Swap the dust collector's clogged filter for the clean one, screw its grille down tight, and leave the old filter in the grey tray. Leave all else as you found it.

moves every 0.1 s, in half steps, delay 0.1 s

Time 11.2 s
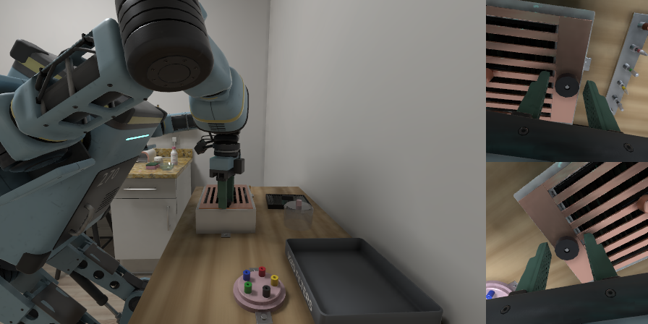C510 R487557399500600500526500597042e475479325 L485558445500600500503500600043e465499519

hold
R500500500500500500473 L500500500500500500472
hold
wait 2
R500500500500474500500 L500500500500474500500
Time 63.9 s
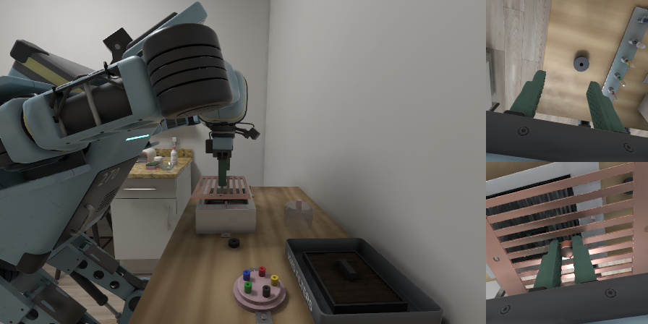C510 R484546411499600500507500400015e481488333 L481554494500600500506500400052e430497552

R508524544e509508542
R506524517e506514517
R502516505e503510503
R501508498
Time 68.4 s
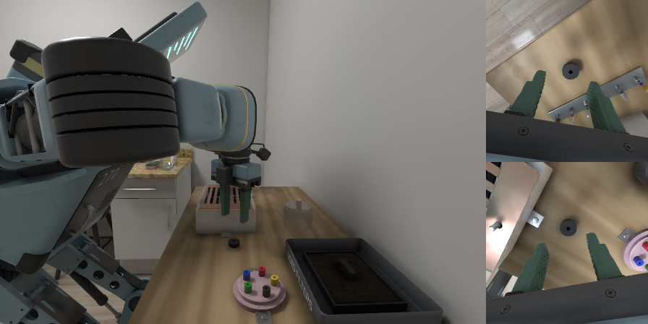C510 R494559379500600500579500438051e471501305 L482560490501600500582499443052e434497550

R500512500 L501514492500442500500
L500506496498466499500
Le498492499
L500500500
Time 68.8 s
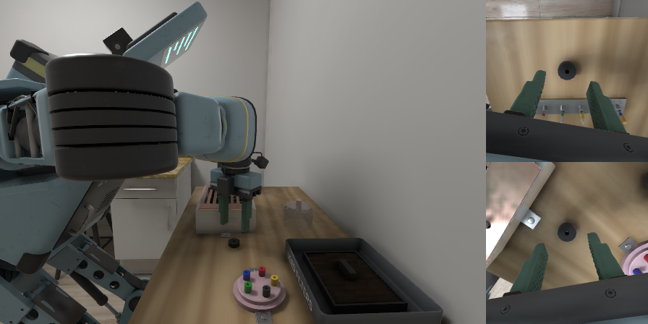C510 R494563379500600500582500443051e471503304 L482564488500600500599500485052e436499549

hold
hold
R500508500500498500497 L500508500500500500496
R500518500500496500494 L500518500500500500493
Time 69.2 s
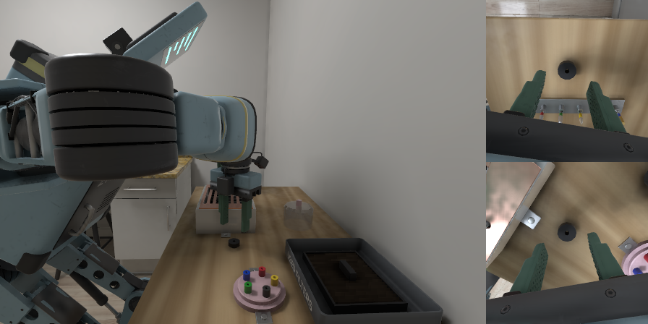C510 R494563379500600500582500443051e471503304 L482564488501600500599499486052e436498549

R500534500500494500500 L501532498
R499544502500492500500 L503540499
R500542500500492500500 L503540499
R500534500 L500536500
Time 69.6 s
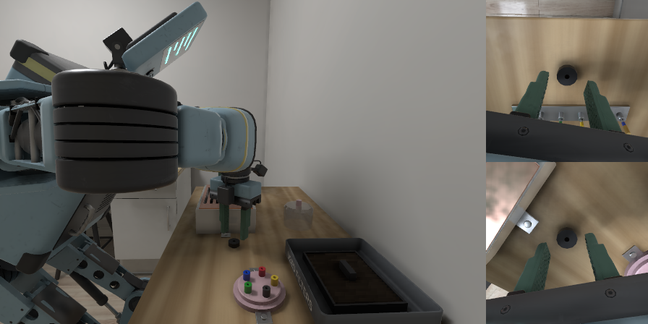C510 R494569379500600500585500447045e471507305 L482570488500600500599499486045e437500549

R500524500500498500500 L500526500
R500514500 L500514500
R500506500
L500502500
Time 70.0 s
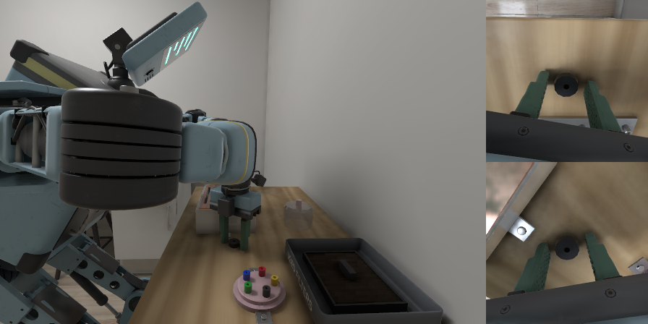C510 R494575379500600500586500449045e472509305 L482575488501600500599499486045e438503549

hold
hold
R500500500500500500470 L500500500500500500470
hold
hold
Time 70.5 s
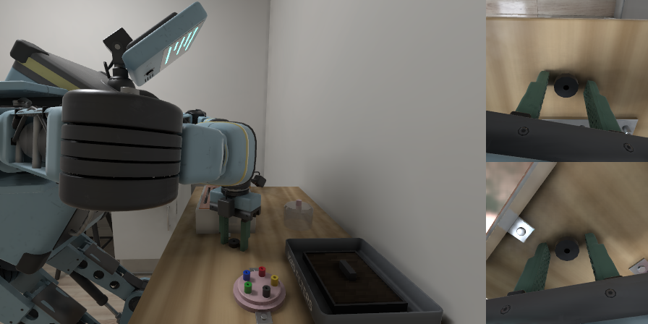C510 R494575379500600500586500449044e472510305 L482575488501600500599499486038e438503549

hold
R500496500 L500498500
R500484500500498500500 L500486500
R500468500500496500500e499476502 L500468500
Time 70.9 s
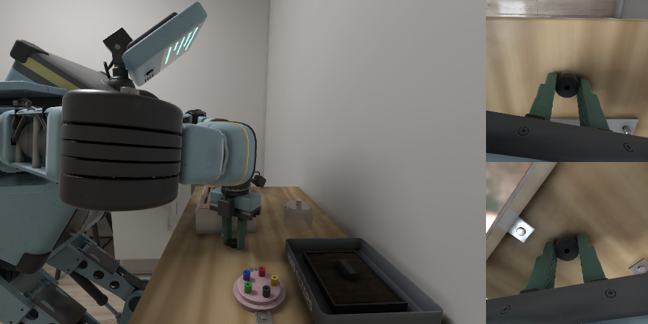C510 R494575379500600500586500449027e472510305 L482575488501600500599499486027e438503549

R500442500500494500500 L498442499
R499418502500492500500 L498418499
R498406504500490500500 L499408497e493462495
R497410512500490500500 L500410489e500456489
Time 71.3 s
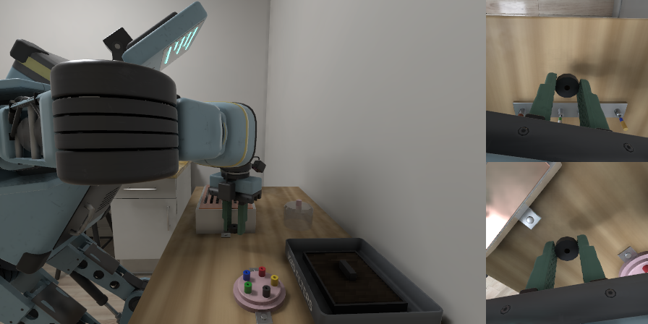C510 R494563379500600500588500452027e471503305 L482564488501600500599499486027e436499549

R490432535500490500500 L500430468
R484456556500490500500 L504456443
R477482573500490500500 L506480421
R476500576500490500500e532488565 L506494405
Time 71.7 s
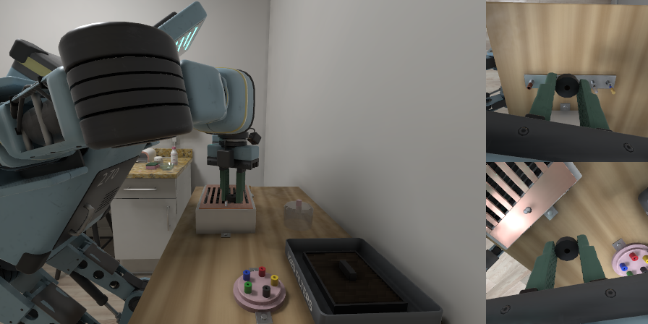C510 R492548386500600500591500459027e473496310 L482549481501600500599499486027e439491545

R480516559e524494553 L505500398e567478430
R489524537500496500500 L505500398e563476424
R496524516 L506502401e557480424
R498518504 L506506412
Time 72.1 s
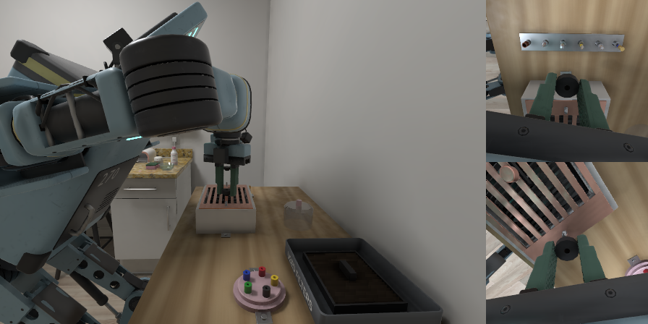C510 R488550398500600499593500464027e479495321 L484548460501600500599499486027e453486531

L505514435
L502522458
L501522481
L500516494
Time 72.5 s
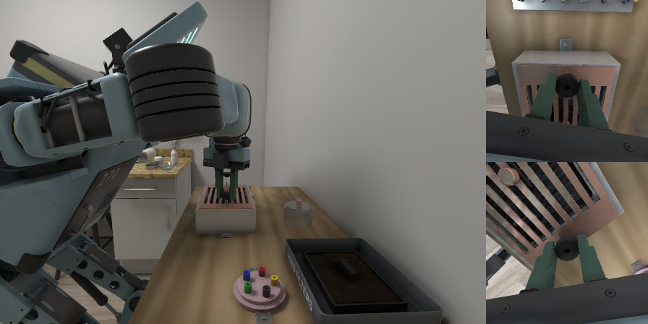C510 R487552399500600500593500464027e479496321 L485551446500600500599500486027e462485518

L500508500
L499504502
hold
hold
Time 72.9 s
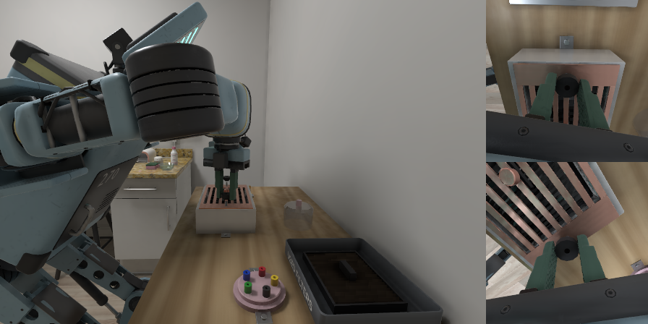C510 R487552399500600500593500464027e479496321 L485553445501600500599499486027e462487518

hold
R500502500 L500502500
R500506500 L501504498
R500508500 L501508498
R500508500 L500508500
R500510500 L500510500
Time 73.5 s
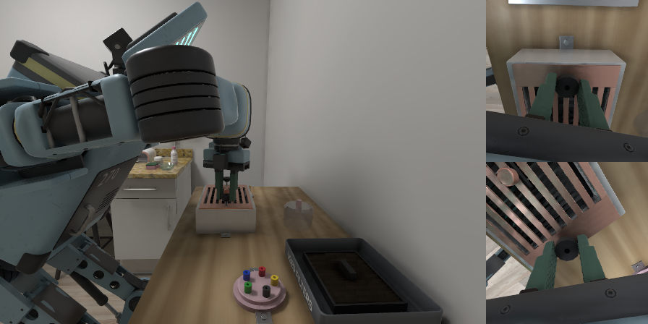C510 R487553399500600500593500464027e479497321 L485554445501600500599499486027e463487518

R498510499 L500510500
R500510500 L500510500
R500508500 L500508500
R500506500
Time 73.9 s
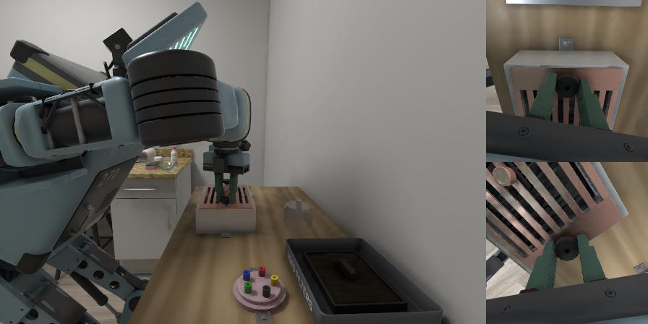C510 R487555399500600500593500464027e479498321 L485556445501600500599499486027e463488518

hold
hold
R500500500500546500500 L500500500500546500500e500500500
R500500500500592500500 L500500500502592501500
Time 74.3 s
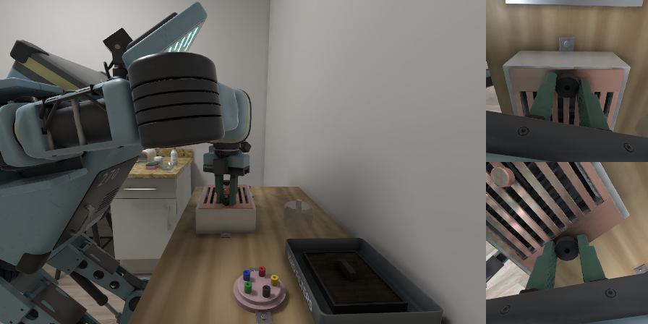C510 R487556399500600500592500461027e480498321 L485557445501600500599499483027e463488518

R500500500500612500500e498490499 L500500500502612501500
R500500500500614500500 L500500500502612501500
R499500502500614500500e497484501 L500500500502614501500e504516500
R499500502500612500500 L500500500502614501500
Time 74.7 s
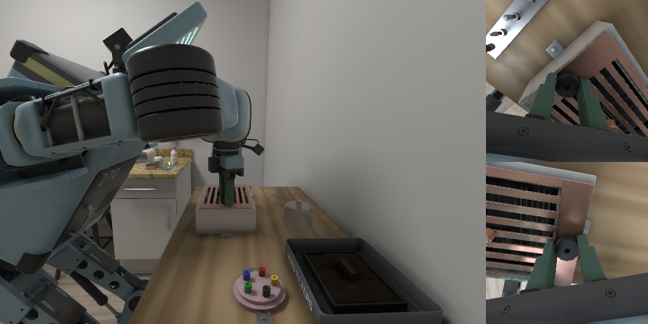C510 R487556399500600500535500406027e479497321 L484557445500600499555499417027e464491519

R499500502500614500500 L500500500503614499500e503508499
R499500502500614500500 L500500500503614499500
R499500502500614500500e498484506 L500500500503614499500
R499500502500614500500 L500500500503614499500
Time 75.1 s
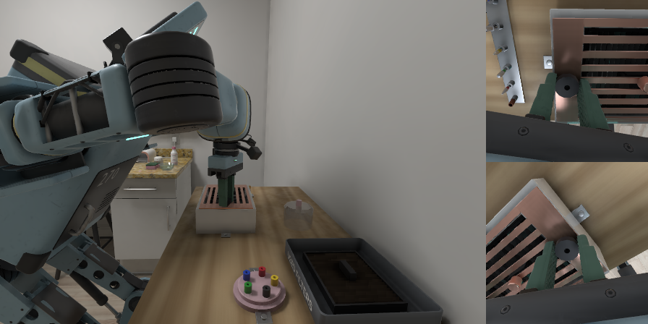C510 R487556399500600500454500411027e479494322 L484557445500600499475499403027e464494519

R501500503500614500500 L502500501503614499500e503510497
R501500503500614500500 L502500501503614499500
R501500503500614500500e497484503 L502500501503614499500e505504498
R501500503500612500500 L502500501503614499500
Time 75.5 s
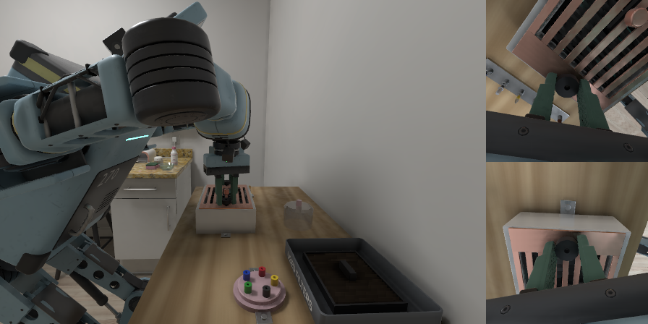C510 R487556398500600500403500475027e478491322 L484557445500600499411499454027e464497520

R501500503500612500500e496478505 L502500501503614497500
R502500501500614500500 L502500501503614497500
R502500501500614500500 L503500499502614496500e503506499
R502500501500614500500 L503500499501612498500
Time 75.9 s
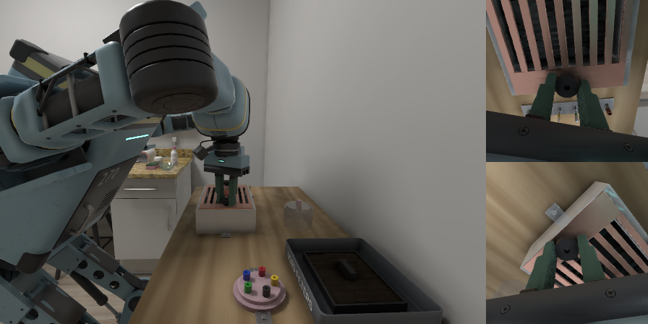C510 R487556398500600500416500555027e477487323 L485557445500600500406500535027e465499519

R502500501500614500500e495480507 L503500499501614498500
R502500501500614500500 L503500499501614498500
R502500501500614500500 L501500498501614498500e501502498
R502500501500598500510 L501500498500598500510
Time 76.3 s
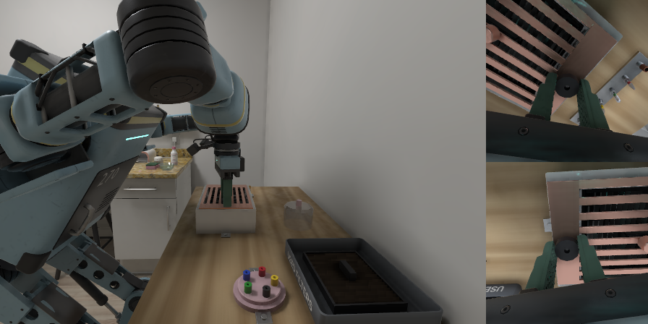C510 R487556399500600500485500599027e476483324 L485557445500600500463500593027e465502519

R502500501500522500508 L500500500500520500508
R500500500500438500500e501506498 L500500500500438500500
R500500500500394500500 L500500500500396500500e500488500
R500498500500386500500 L498500499500386500500
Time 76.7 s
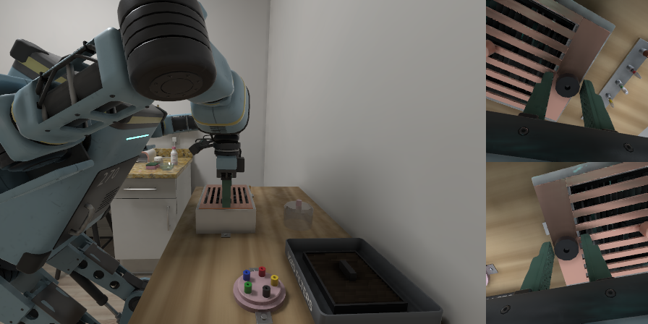C510 R487556399500600500483500598035e476482324 L485557445500600500461500592035e465502519

R500500500500386500500 L500500500498386499500
R500500500500388500500e504512495 L500500500498388499500e499490502
R500500500500386500500 L500500500500386500500
R500500500500386500500 L500500500500386500500e500486496
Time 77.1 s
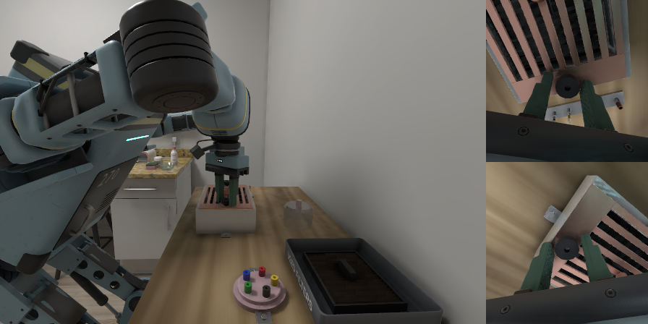C510 R487556399500600500415500553035e477486323 L485557445501600500406501533035e465500520

R500502500500386500500 L500502500497386501500
R500500500500386500500e503516497 L500500500498386499500
R500500500500386500500 L500500500500386500500
R500502500500386500500e503512497 L500500500500386500500e496484498
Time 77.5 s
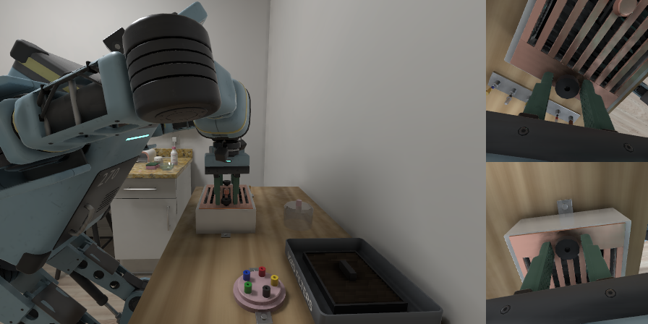C510 R487556399500600500404500473035e478490322 L485557445501600500412501452035e465497519

R500500500500386500500 L500500500497386501500
R500500500500388500500 L500498500498388499500
R500500500500388500500e503512499 L499500502498386499500e497486497
R500500500500386500500 L500500500498386499500
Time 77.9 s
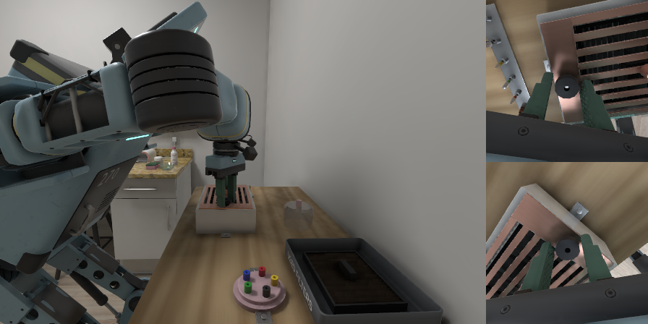C510 R487556399500600500456500410035e479493322 L485557445501600500477500403035e464495519

R500500500500386500500 L500500500497386501500
R500500500500386500500e503510499 L500502500499386502500e498484495
R500500500500386500500 L500500500500386500500
R500500500500386500500 L498498499498386499500
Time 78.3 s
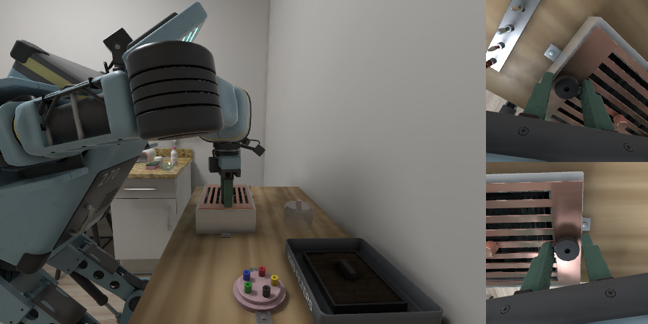C510 R488556399500600500538500407035e479496321 L485557445500600500558500418035e464492518

R500500500500386500500e502510501 L498500499498388499500e496484498
R500500500500402500480 L502500501500402500480
R500500500500480500500 L502500501500480500500
R500502500500562500500e499494502 L500500500500562500500
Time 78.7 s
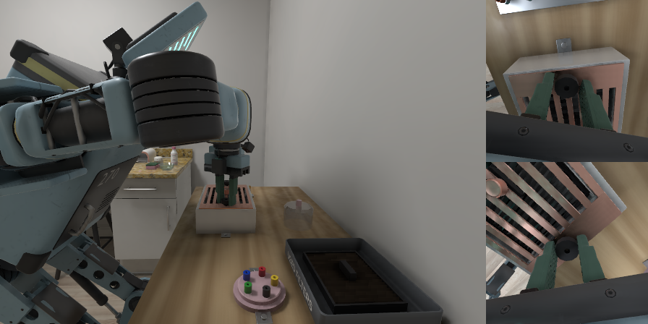C510 R487556399500600501589500454026e479498321 L485557445500600500597500476026e463488518

R500502500498604499500 L500500500500604500500
R500502500500614500500 L500500500500614500500e502516505
R500502500500614500500 L500500500500614500500
R500502500500614500500e497484503 L500500500502614501500e504512502
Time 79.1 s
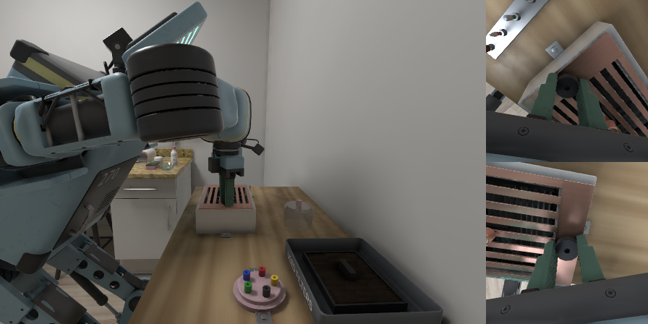C510 R488556399500600500535500406025e479497321 L485557445500600500555499417025e464492519

R500502500500614500500 L500500500503614499500
R500502500500614500500 L500500500503614499500e502508501
R499502502500614500500 L500500500502614501500
R499502502500614500500e497484503 L500500500502614501500e504510500
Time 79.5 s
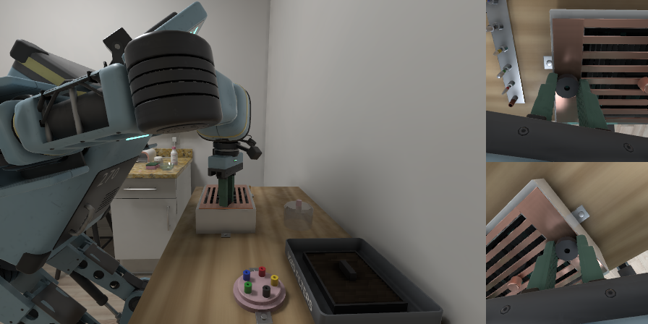C510 R488556398500600500454500411025e479494322 L485557445500600499475500403025e464495519

R499502502500614500500 L500500500503614499500
R499502502500614500500 L500500500503614499500e503510497
R499502502500616500500 L500500500503616499500
R499502502500612500500e497482503 L500500500503612499500e503504497
